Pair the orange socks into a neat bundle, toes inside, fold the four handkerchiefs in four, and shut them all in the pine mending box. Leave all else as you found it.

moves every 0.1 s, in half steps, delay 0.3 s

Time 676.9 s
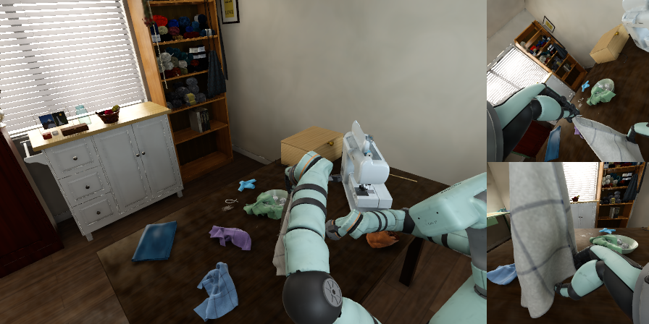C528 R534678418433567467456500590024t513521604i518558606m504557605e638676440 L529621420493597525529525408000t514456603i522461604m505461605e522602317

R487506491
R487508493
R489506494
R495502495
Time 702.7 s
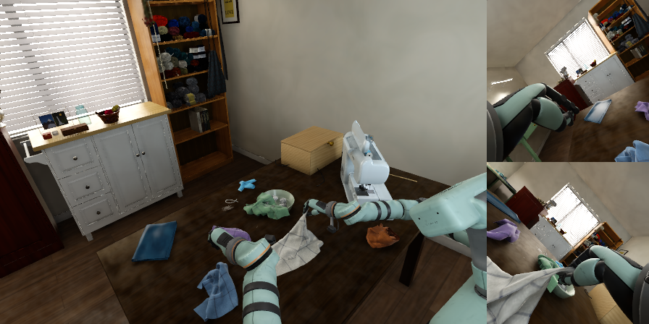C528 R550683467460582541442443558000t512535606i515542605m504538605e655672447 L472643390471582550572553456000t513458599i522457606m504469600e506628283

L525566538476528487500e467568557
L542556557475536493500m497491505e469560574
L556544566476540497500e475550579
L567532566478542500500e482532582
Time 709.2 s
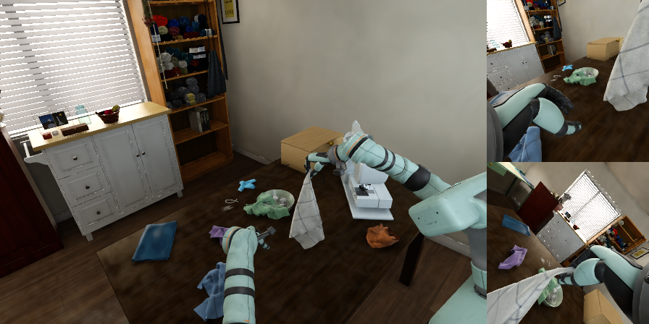C528 R548625447477595521431469565000t512535606i515542605m504538605e635630439 L505664411553582523539500408024t512479605i518442605m503442605e495649308

hold
hold
hold
hold
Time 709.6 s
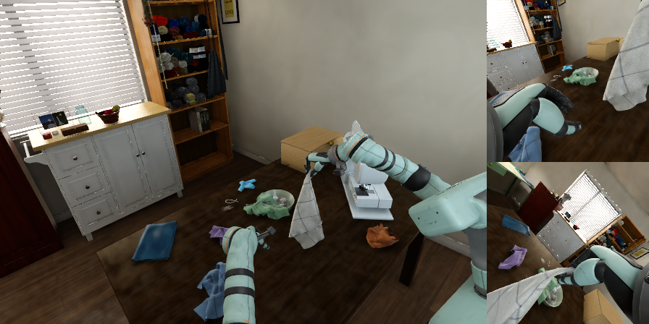C528 R548625447477595521431469565000t512535606i515542605m504538605e635630439 L505664411553582523539500408024t512479605i518442605m503442605e495649308

hold
hold
hold
hold
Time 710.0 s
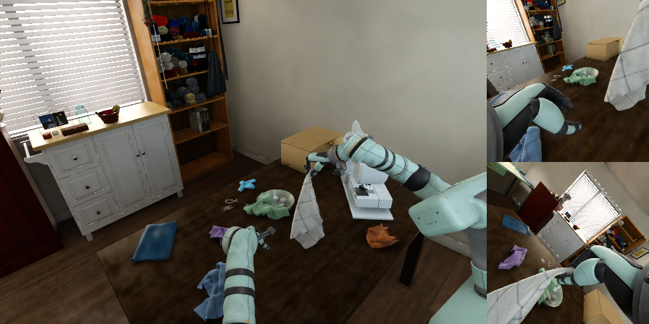C528 R548625447477595521431469565000t512535606i515542605m504538605e635630439 L505664411553582523539500408024t512479605i518442605m503442605e495649308

hold
hold
hold
hold
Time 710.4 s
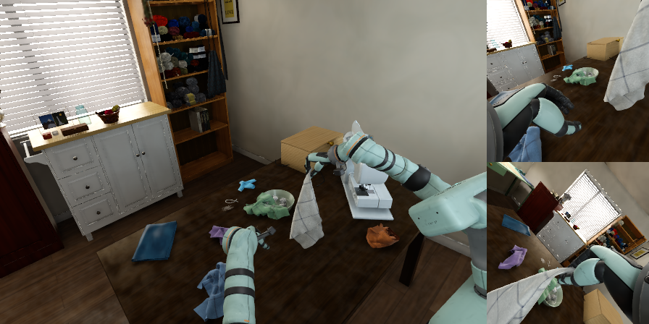C528 R548625447477595521431469565000t512535606i515542605m504538605e635630439 L505664411553582523539500408024t512479605i518442605m503442605e495649308

hold
L508502512500506498500
L512506525501512494500
L514510531502514492500
L518512534502514490500
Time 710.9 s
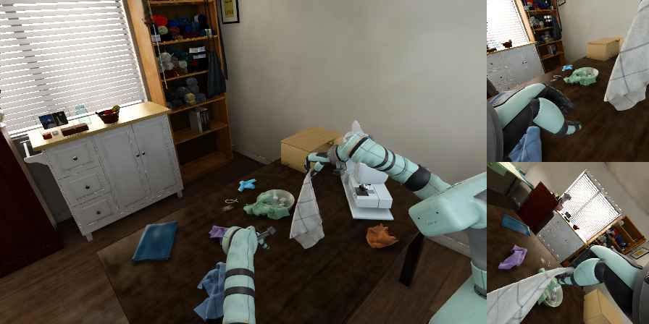C528 R548625447477595521431469565000t512535606i515542605m504538605e635630439 L505664411553582523539500408024t512479605i518442605m503442605e495649308

L519512538502516490500
L519510540504518491500
L520512543504518491500
L520514543502518490500
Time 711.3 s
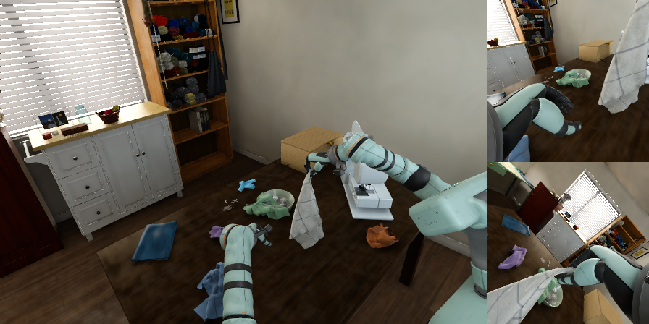C528 R548625447477595521431469565000t512535606i515542605m504538605e635630439 L508666417560578517529499404024t512479605i518442605m503442605e495655317

L520514543502518488500
L521512541504518489500
L519512538504516491500
L517510536502514492500
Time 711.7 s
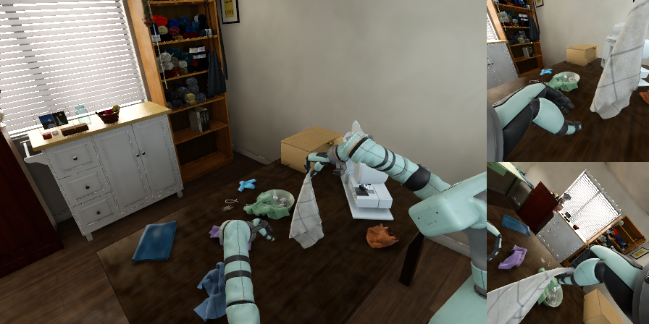C528 R548625447477595521431469565000t512535606i515542605m504538605e635630439 L512670426568573509515498401024t512479605i518442605m503442605e498660330

L518510532501514494500
L515508525501512494500
L509502514
L506498503
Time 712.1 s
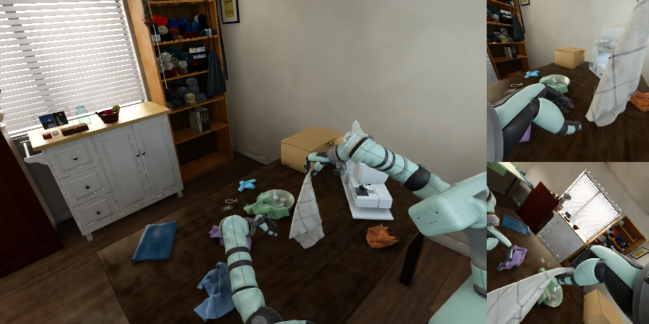C528 R548625447477595521431469565000t512535606i515542605m504538605e635630439 L516673435575566501502499400024t512479605i518442605m503442605e503663343

hold
hold
hold
hold
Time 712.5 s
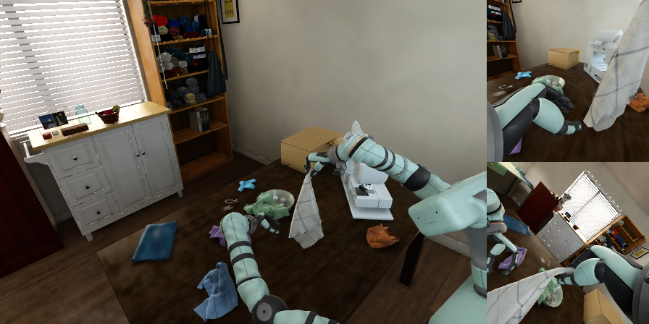C528 R548625447477595521431469565000t512535606i515542605m504538605e635630439 L518674439577564497496500400024t512479605i518442605m503442605e506664349

hold
hold
hold
hold
hold
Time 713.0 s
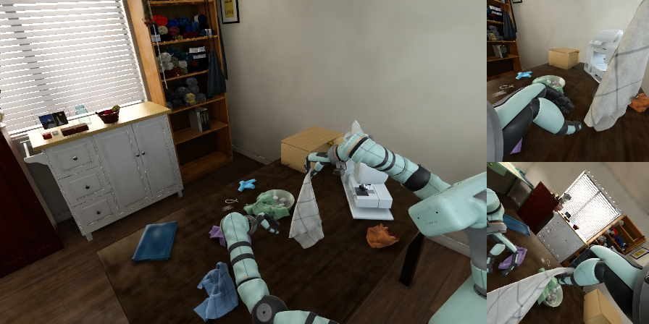C528 R548625447477595521431469565000t512535606i515542605m504537605e635630439 L518674439576564497496500400024t512479605i518442605m503442605e506664349

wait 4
R504498499500502500500 L505494493501502506500
R504498501498504500500 L509490487502504513500
R504496499498504500500 L511490488503504515500
R504496499500504500500 L511490486503504517500
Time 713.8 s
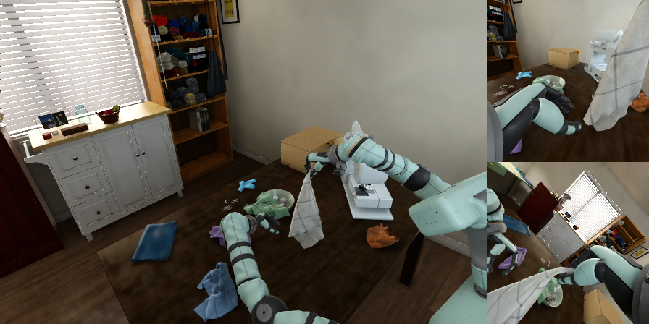C528 R548625447477595521431469565000t512535606i515542605m504537605e635630439 L518674439576564497496500400024t512479605i518442605m503442605e506664349

R504496501500504500500 L511488486502506519500
R504496501500506500500 L511488486502506519500
R504496501500506500500 L511488486501506518500
R504496499498504500500 L513488484502506521500
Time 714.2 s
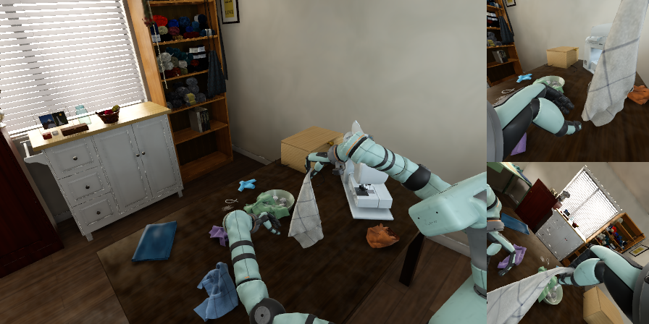C528 R548625447478595521432470567000t512535606i515542605m504537605e635629439 L519673436569573496493501400024t512479605i518442605m503442605e504662346

R506498499498504498500 L513488484502506521500
R506498501500506498500 L515488485502506521500
R504496501500506500500 L515488485502506523500
R504496501498506500500 L516488483502506523500
